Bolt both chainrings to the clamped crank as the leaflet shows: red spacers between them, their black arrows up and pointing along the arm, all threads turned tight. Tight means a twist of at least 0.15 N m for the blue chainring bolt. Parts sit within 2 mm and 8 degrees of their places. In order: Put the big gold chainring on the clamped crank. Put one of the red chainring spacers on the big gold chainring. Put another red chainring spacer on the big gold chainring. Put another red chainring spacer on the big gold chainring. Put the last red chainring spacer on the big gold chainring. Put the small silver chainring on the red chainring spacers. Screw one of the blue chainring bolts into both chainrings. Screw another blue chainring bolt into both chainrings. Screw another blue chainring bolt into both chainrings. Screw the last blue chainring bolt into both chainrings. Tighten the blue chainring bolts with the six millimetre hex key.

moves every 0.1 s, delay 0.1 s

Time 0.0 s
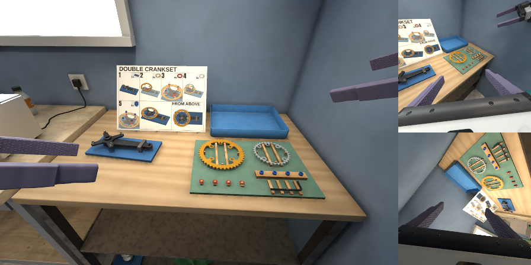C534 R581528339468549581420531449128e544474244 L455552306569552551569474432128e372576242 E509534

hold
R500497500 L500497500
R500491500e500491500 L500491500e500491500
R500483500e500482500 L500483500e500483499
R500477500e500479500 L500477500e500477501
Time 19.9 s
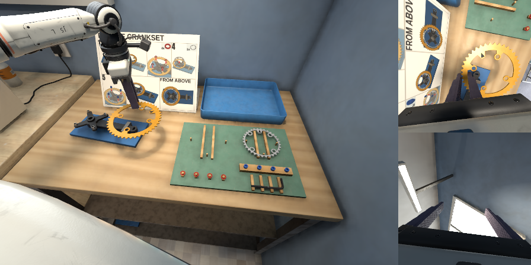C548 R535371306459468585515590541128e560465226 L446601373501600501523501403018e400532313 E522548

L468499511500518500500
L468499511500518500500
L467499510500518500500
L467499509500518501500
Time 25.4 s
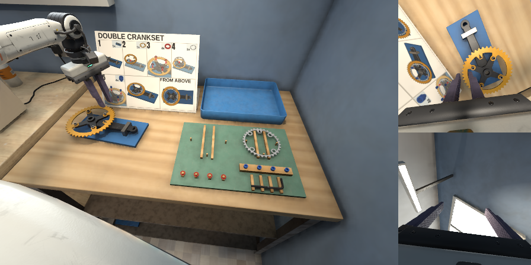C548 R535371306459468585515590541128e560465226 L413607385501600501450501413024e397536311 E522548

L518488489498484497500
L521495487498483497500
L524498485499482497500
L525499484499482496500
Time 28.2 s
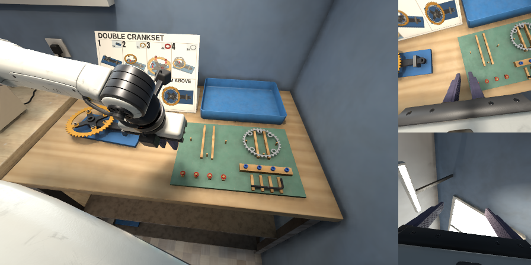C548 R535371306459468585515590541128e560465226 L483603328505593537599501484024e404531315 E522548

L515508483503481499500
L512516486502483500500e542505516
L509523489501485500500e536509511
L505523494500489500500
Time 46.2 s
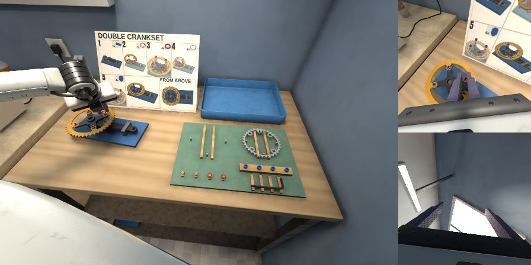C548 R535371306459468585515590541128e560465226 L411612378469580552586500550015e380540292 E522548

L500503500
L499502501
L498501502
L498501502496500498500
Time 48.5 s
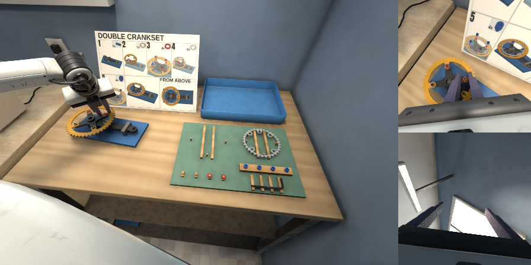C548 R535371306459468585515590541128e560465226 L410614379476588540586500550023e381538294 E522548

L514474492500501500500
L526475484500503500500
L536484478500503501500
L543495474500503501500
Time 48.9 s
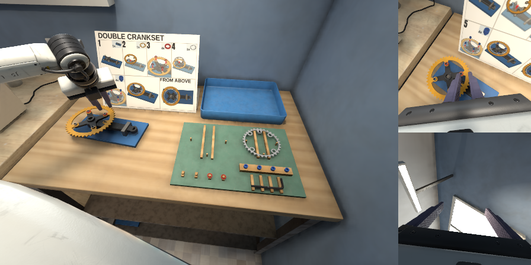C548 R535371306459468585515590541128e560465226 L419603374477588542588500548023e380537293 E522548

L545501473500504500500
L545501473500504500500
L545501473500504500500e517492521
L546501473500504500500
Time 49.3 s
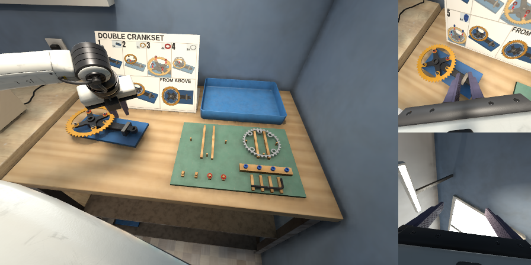C548 R535371306459468585515590541128e560465226 L439602362479587544590500543023e384536298 E522548

L545500473501504500500
L545500472500504500500
L545500472500504500500
L545500473500504500500e541492529
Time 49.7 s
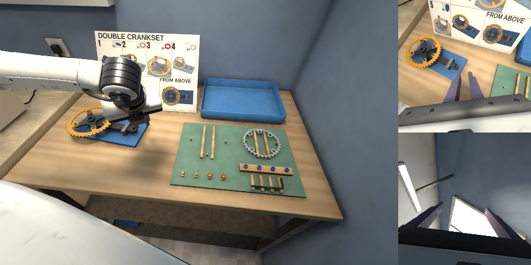C548 R535371306459468585515590541128e560465226 L459602349482587546593500537023e395533309 E522548

L545501473500504500500e546492527
L545500473501504500500e550495525
Re503500502 L545500472500504500500e553498522
L545500472500504500500e556499517
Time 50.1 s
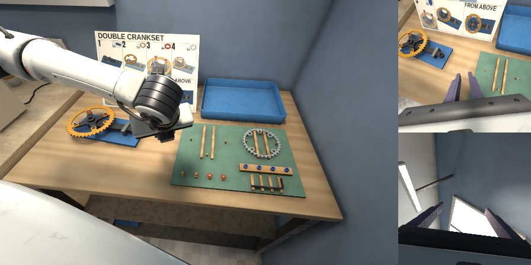C548 R535371306459468585515590541128e559465226 L479602337484586549595500531023e416530322 E522548

L545501473500504500500e557499513
L545501473500504500503e559495507
L544502474501504500500e558493502
L541506475501504500500e555490496
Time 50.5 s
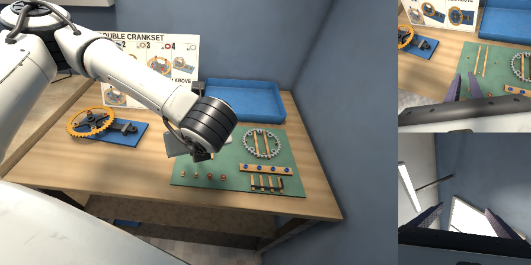C548 R535371306459468585515590541128e560465226 L499602325486585550597501526023e442529327 E522548

L530516481500504499500e541497495
L518523489500503499500e524508497
L508524495
L502520498
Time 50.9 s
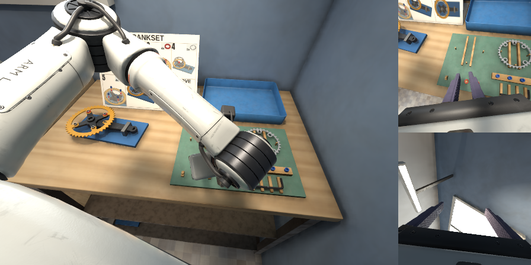C548 R535371306459468585515590541128e560465226 L511610318488585552598500521026e461529326 E522548

L500512500500501500500
L500505500
L500502500
L500502500
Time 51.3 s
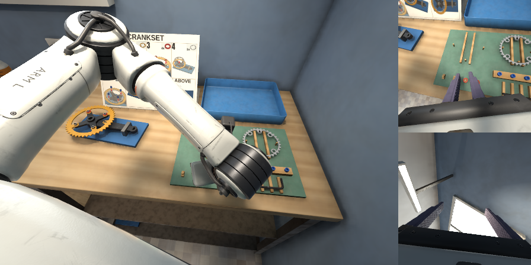C548 R535371306459468585515590541128e560465226 L511615317489585552598500521026e463532326 E522548

hold
hold
hold
L500507500
L500514500500501499500
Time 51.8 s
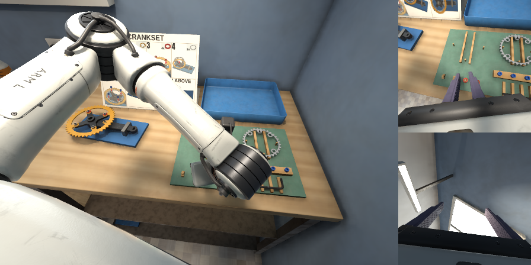C548 R535371306459468585515590541128e560465226 L511615317489585552598500521026e463533326 E522548

L500515500
L499513500
L500508499
L500503500
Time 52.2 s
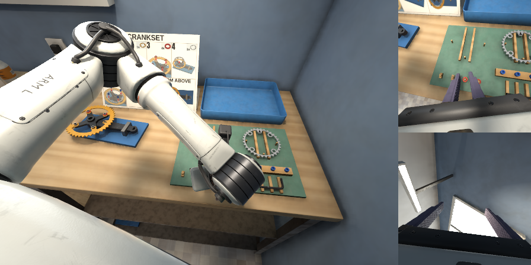C548 R535371306459468585515590541128e560465226 L511621317490585552598500520026e463537326 E522548

L500501500
hold
L500500500500500500485
hold
hold
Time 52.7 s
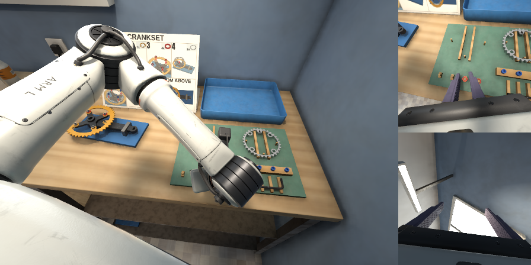C548 R535371306459468585515590541128e560465226 L511622317490585552598500520026e463537326 E522548

hold
hold
hold
L500500500500500500494
L500500500500500500504
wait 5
L500490500
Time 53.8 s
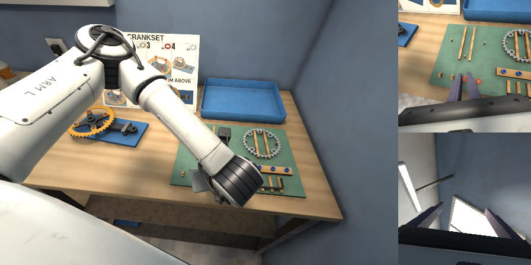C548 R535371306459468585515590541128e560465226 L511622317490585552598500520014e463537326 E522548

L499478501
L493467503
L485462505499499500500e478473501
L472467511500495501500
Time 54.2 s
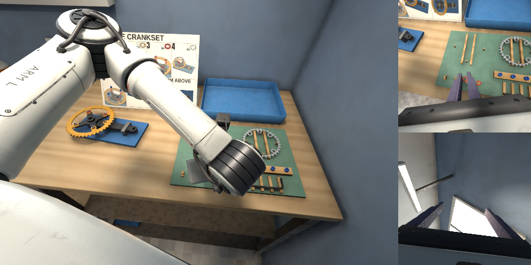C548 R535371306459468585515590541128e560465226 L509611318490585552598499520014e460532326 E522548

L460477515500491501500
L453489518500490501500
L451496519500491501500
L451500518500491501500e448499492
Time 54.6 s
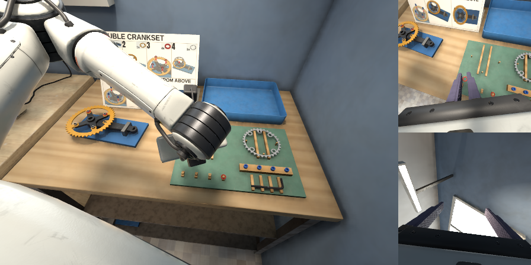C548 R535371306459468585515590541128e560465226 L491602325484585550595500531014e441525327 E522548

L451500518500491500500e447500488
L451500519501491500500e447502484
L450500519501491501500
L450499518500492501500
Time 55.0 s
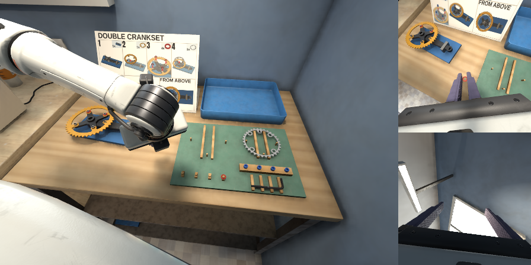C548 R535371306459468585515590541128e560465226 L469603333478585547590499544014e417525321 E522548

L451499518500492501500
L451500519501491501500
L451500519501491501500
L451500518500491501500
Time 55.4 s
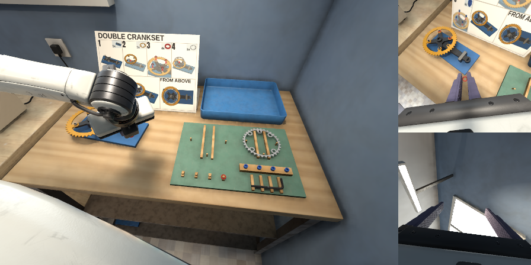C548 R535371306459468585515590541128e560465226 L446603342471585544583500555014e395530309 E522548

L451499518500491501500
L451499519501492500500
L452499518501492500500
L451500518500492501500
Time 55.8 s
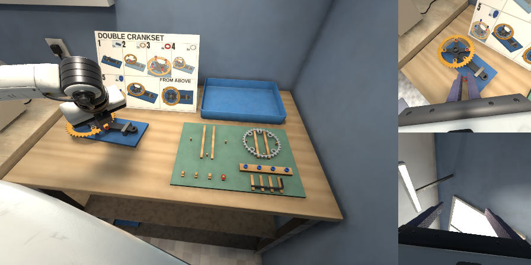C548 R535371306459468585515590541128e560465226 L427602349466585540576500565014e381536294 E522548

L451500518500491501500
L452499519501491501500
L452500518501492501500
L454501517500492500500
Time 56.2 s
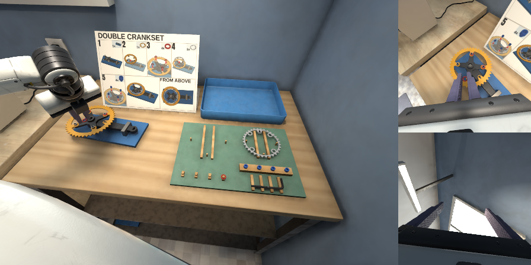C548 R535371306459468585515590541128e560465226 L405602357461585535567501574014e375540284 E522548

L459502515500492500500
L474507510501493501500
L489512505501494501500
L498510502
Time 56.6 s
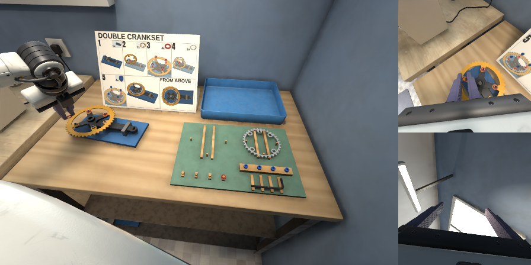C548 R535371306459468585515590541128e560465226 L388605363456585529557501582014e374540282 E522548

L500505500500499500500
hold
L501502500
hold
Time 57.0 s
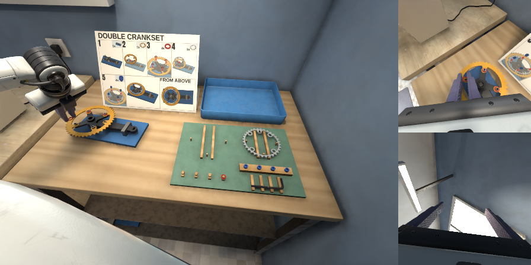C548 R535371306459468585515590541128e560465226 L387607364456585529555501583014e375540283 E522548

L500500500
hold
hold
L501503500502500503500
L502506500504500506500
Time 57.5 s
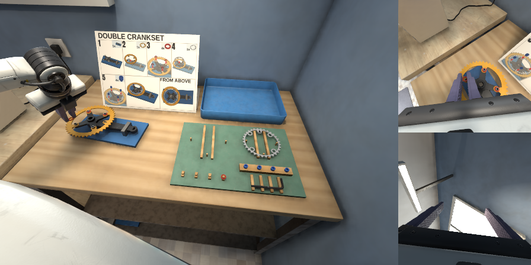C548 R535371306459468585515590541128e560465226 L387607364455585529555501584014e375540283 E522548

L502508500505500508500
L502508500506500508500
L502507500505500507500
L501505500503500505500
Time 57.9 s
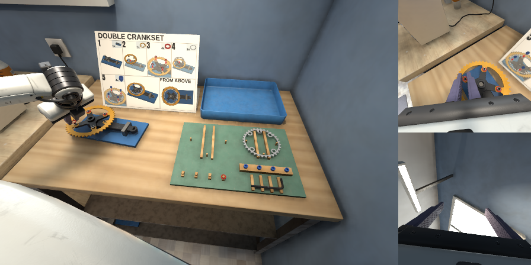C548 R535371306459468585515590541128e560465226 L388611364446576536555500584014e376540286 E522548

L500504500502500503500
L500503500
L499502501
L497502502499500499500
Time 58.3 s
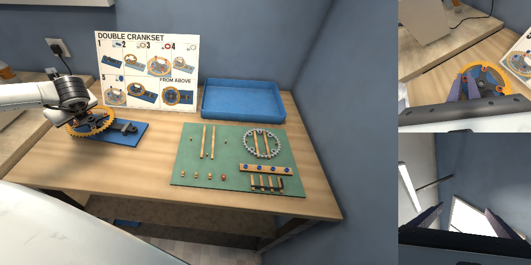C548 R535371306459468585515590541128e560465226 L388612364443573537555500584014e377540287 E522548

L498502501497500496500
L499501500495500492500
L499501500493500490500
L500501500493500490500
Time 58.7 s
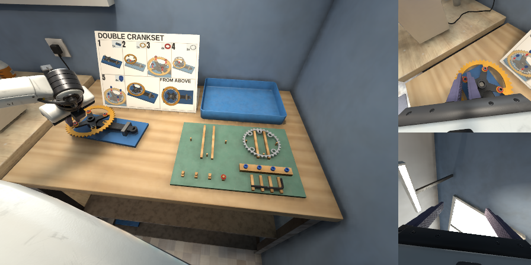C548 R535371306459468585515590541128e560465226 L388613364449580533555501584014e376540286 E522548

L501502500496500494500
L501502500
hold
hold
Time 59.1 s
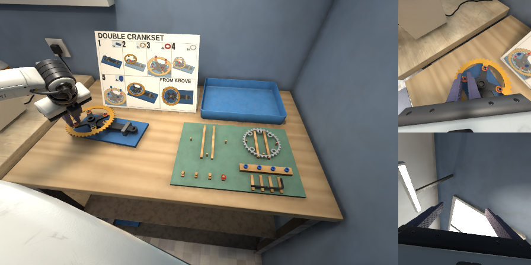C548 R535371306459468585515590541128e560465226 L388614364455585529555501584014e376540285 E522548

L500500500500500499510
L500500500500500499508
hold
L500500500
hold
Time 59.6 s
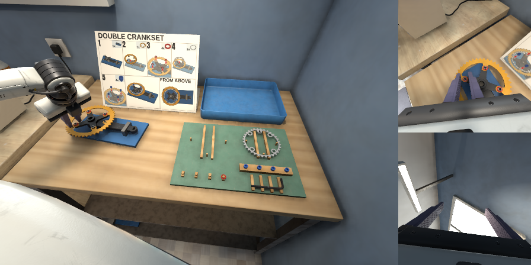C548 R535371306459468585515590541128e560465226 L388614364456585529555500583024e376540285 E522548

hold
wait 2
L500490500
L503479499
L516475494500502500500
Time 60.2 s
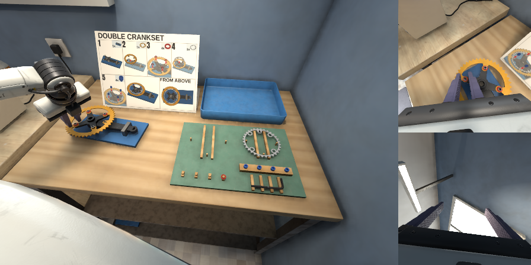C548 R535371306459468585515590541128e560465226 L388612364456585529555500584022e376540284 E522548

L529477489500505500500
L540485486500507500500
L547495484500507501500
L549500483500507501500
